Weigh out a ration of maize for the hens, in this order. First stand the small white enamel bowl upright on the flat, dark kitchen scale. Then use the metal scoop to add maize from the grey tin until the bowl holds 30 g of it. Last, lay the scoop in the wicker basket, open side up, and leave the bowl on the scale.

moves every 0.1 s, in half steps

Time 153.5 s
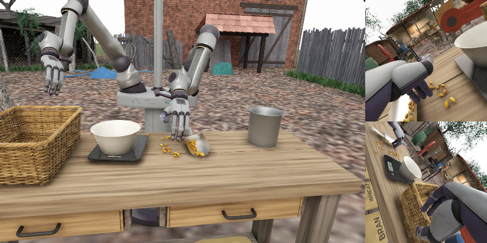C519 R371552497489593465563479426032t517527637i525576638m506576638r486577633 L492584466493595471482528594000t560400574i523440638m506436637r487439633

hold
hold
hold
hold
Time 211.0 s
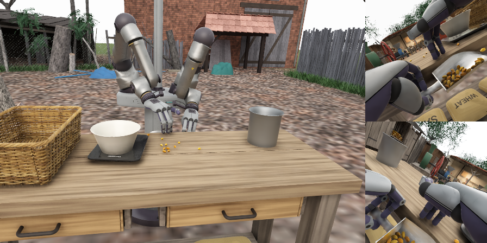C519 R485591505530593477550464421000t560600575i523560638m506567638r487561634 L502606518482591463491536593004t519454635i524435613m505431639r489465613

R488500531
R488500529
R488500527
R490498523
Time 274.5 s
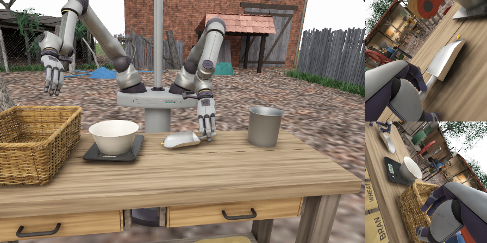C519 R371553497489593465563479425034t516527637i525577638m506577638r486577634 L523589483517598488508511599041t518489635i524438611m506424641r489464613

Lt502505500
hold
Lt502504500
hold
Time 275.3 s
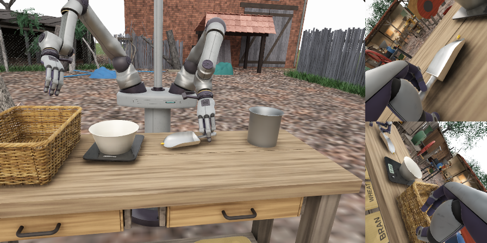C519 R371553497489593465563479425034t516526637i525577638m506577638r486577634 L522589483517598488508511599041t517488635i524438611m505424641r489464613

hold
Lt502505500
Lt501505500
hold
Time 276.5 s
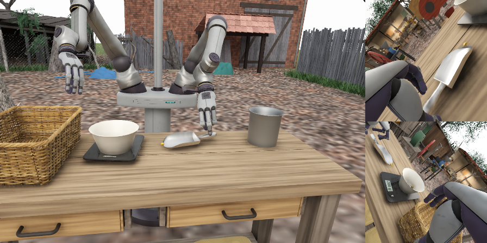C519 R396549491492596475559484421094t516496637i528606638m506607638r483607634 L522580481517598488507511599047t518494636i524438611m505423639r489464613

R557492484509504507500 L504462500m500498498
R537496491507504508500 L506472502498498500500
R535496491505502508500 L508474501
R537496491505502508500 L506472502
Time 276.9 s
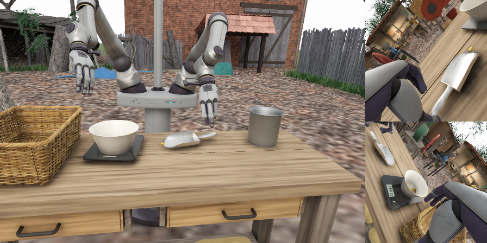C519 R405548489486597480558492419097t516495637i528608638m505608638r483608634 L524573481517598487507512599048t517494636i524438611m506421638r489464613

R535498491505504510500 L506474502
R547496488505506510500 L514468501498498500500
R581496482507506510500 L536448503496494500500
R615500477507506508500 L563430505494488500500
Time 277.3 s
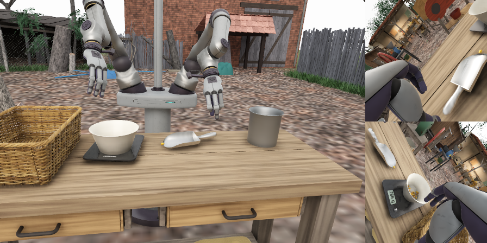C519 R419547486478596485554500416097t516495637i528608638m506608638r483608634 L530564481518597486503514599048t517494636i524438611m505421638r489464613

R629504476506506502500 L585428506492484501500
R624512475506506494500 L595434509490482499500
R629520476503504490500 L605436514488482499500
R625524477503504488500 L598438517488482497500
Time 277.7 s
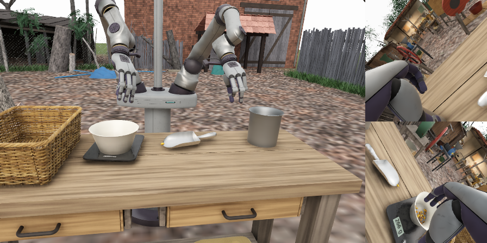C519 R447551481482598490551501414097t516495637i528608638m506608638r483608634 L551549483521596481490522597048t517494636i524438611m506421638r489464613

R627530476503506488500 L588446517490484497500
R623536479503506488500 L569456517494486496500
R621540479503506488500 L549470512496490498500
R619542479503508486500 L527482508
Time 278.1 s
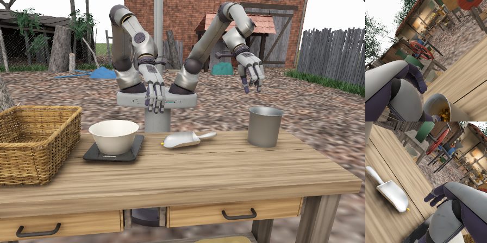C519 R475559477490599494546499411097t516495637i528608638m505608638r483608634 L564541486524595478482527595048t517494636i524438611m506421638r489464613

R619546481501508486500 L512492503498498500500
R613546483501508488500
R601544486501508488500
R581536490499508490500
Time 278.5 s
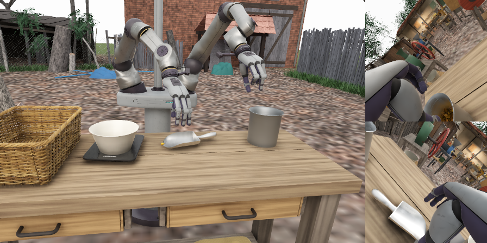C519 R499569474499600496540497408097t516495637i528608638m505608638r483608634 L565540487524594477481527594048t517494636i524438611m505421638r489464613

R558528492499506492500 L500500500
R536514495
R516506495
R504500498498500498500
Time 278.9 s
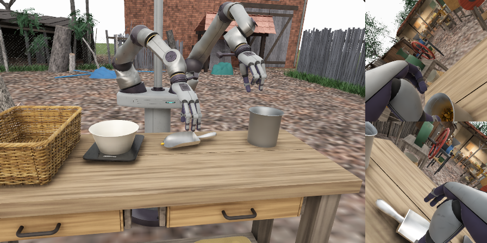C519 R506572473502600496538496408097t516495637i528608638m506608638r483608634 L565540487524594477481527594048t517494636i524438611m505421638r489464613

hold
R500500500
hold
hold
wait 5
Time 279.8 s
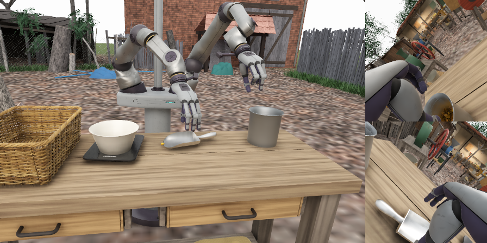C519 R506572473502600495538495408097t516495637i528608638m505608638r483608634 L565540487524594477481527594048t517494636i524438611m506421638r489464613

hold
hold
hold
hold
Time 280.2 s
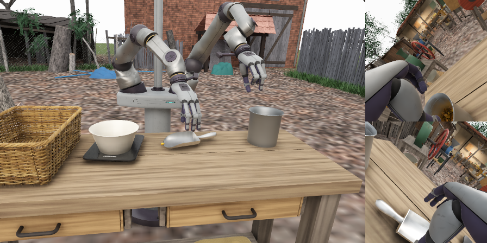C519 R506572473502600495538495408097t516495637i528608638m506608638r483608634 L565540487524594477481527594048t517494636i524438611m505421638r489464613

hold
hold
hold
hold
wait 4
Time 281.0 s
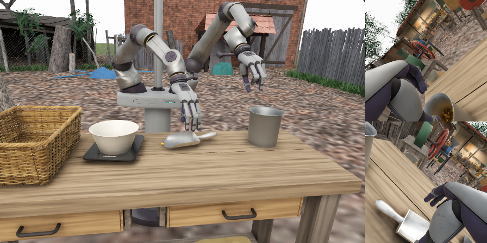C519 R506572473502600495538495408097t516495637i528608638m505608638r483608634 L565540487524594477481527594048t517494636i524438611m505421638r489464613

hold
hold
hold
hold
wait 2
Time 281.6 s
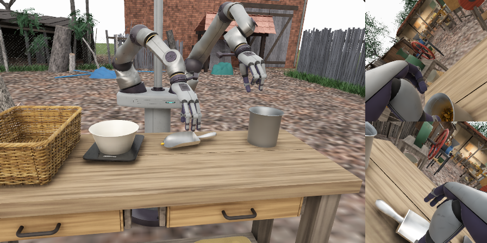C519 R506572473502600495538495408097t516495637i528608638m505608638r483608634 L565540487524594477481527594048t517494636i524438611m505421638r489464613

hold
hold
hold
hold
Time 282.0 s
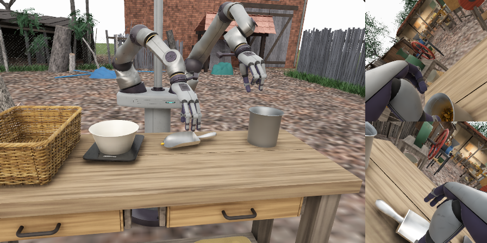C519 R506572473502600495538495408097t516495637i528608638m506608638r483608634 L565540487524594477481527594048t517494636i524438611m505421638r489464613

hold
hold
R500508500
R502516502
R502528502500502500500
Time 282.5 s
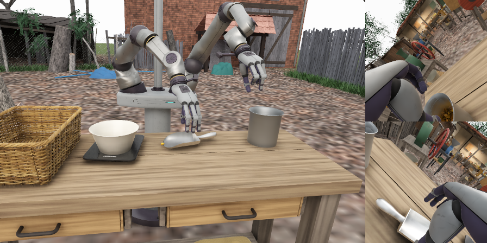C519 R506574473502600495538495408097t516495637i528608638m506608638r483608634 L565540487524594477481527594048t517494636i524438611m506421638r489464613

R504536502
R504544502
R504544502
R502540500
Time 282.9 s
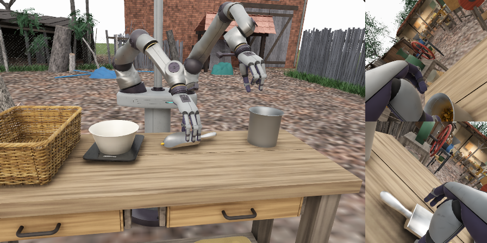C519 R507584474502600495538495407097t516495637i528608638m505608638r483608634 L565540487524594477481527594048t517494636i524438611m505421638r489464613

R502532500
R500522498
R500514500
hold
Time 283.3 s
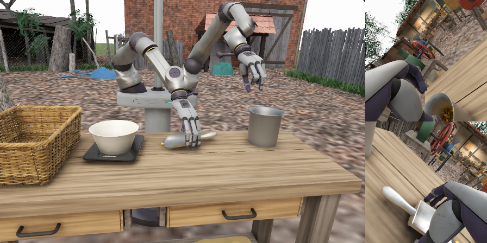C519 R507588474502600495537495407097t516495637i528608638m505608638r483608634 L565540487524594477481527594048t517494636i524438611m506421638r489464613

hold
hold
hold
Rt500503500i500497500m500498500r500497500
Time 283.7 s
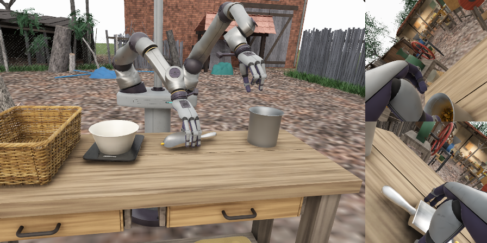C519 R507588474502600495538495407097t516495637i528608638m506608638r483608634 L565540487524594477481527594048t517494636i524438611m505421638r489464613

Rt500508500i499491500m500493500r501492500
Rt500512500i499488500m500489500r501488500
Rt500511500i499488500m500489500r501488500
Rt500511500i499489500m500488500r501488500
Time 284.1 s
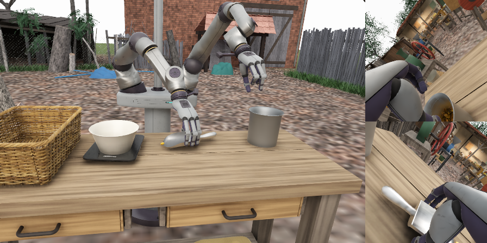C519 R507588474502600495538495407071t516508637i526594638m505596638r484594634 L565540487524594477481527594048t517494636i524438611m506421638r489464613

Rt500511500i499490500m500489500r500495500
Rt501508500i500496500m500498499r500496500
Rt501521498i499490499m500497499r500497500
Rt502535494i499482498m500493498r500494499
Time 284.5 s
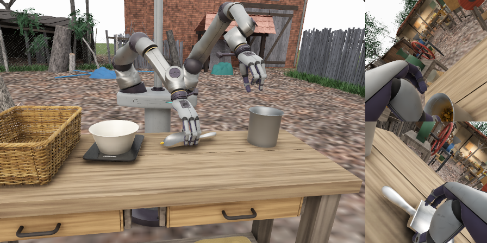C519 R507588474502600495538495407060t517513637i526590638m506590638r485591634 L565540487524594477481527594048t517494636i524438611m505421638r489464613

Rt502536493i498480497m500492498r500494499
Rt502537491i498475495m500488497r500493499
Rt502535492i498476496m500489498
Rt502533493i498478497
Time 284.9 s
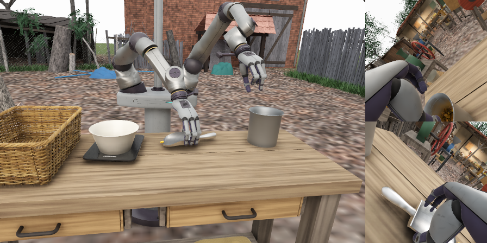C519 R507588474502600495538495407058t517514637i526589638m505588637r485590634 L565540487524594477481527594048t517494636i524438611m506421638r489464613

Rt502531494i499481497m500492499
R500500500t501528495i499483498m500493499r500495500
Rt501526496i499484498m500494499
Rt501524496i499485498m500495499r500496500
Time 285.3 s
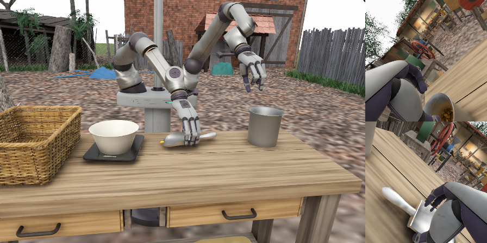C519 R507588474502600495537495407058t517514637i526589638m506588638r485590634 L565540487524594477481527594048t517494636i524438611m506421638r489464613

R500496500t500522497i499487499
R500486504t500521497m500495499
R499470508
R495456514t501522497i499486498
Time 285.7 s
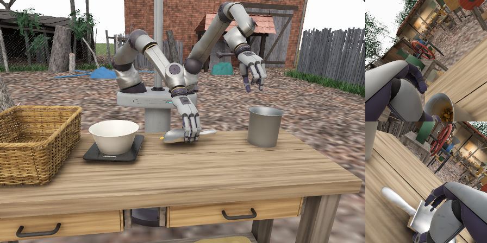C519 R506584475502600495537495407059t516514637i526589638m506588638r485590634 L565540487524594477481527594048t517494636i524438611m506421638r489464613

R495454516i499485498
R497464512
R499478508
R498490504
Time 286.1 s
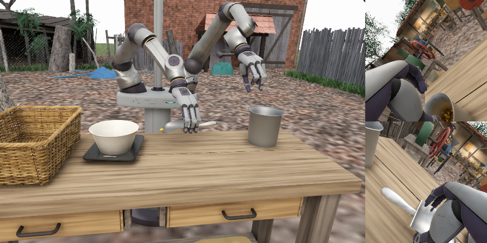C519 R506577477502600495538494407059t516513637i526589638m506588638r485590634 L565540487524594477481527594048t517494636i524438611m505421638r489464613

R498496502502500500500
R500500500
hold
hold
